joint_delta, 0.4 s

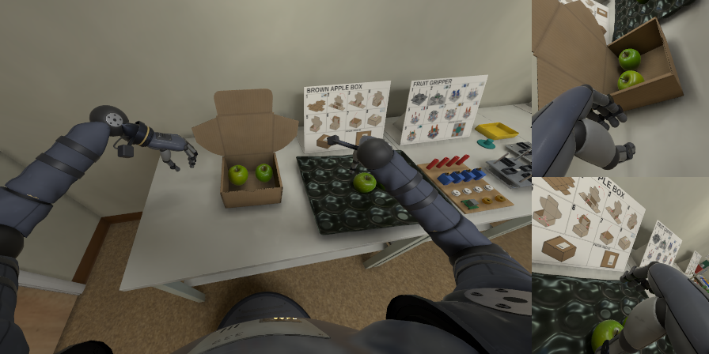R joints 24 49 -21 121 7 -95 64, 540 -383 171, 24 -19 -95, 75 -59 31, 96, tips 15 -9 124, 21 103 125, 4 104 125, -13 104 122, -28 103 103. L joints 62 49 -54 87 94 -74 -40, 573 219 170, 0 0 -100, -34 94 -1, 30, tips 15 -24 125, 21 -69 125, 4 -70 125, -13 -71 122, -28 -72 109. Torso joints 661. Camera 127 -9 608, 64 -7 -77, -12 -99 0

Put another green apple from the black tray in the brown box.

R386578566471526608543500t500500500i500500501m500500500r500500500l500499500 L500500500499500499499499t500500500i500500500m500500500l500500500
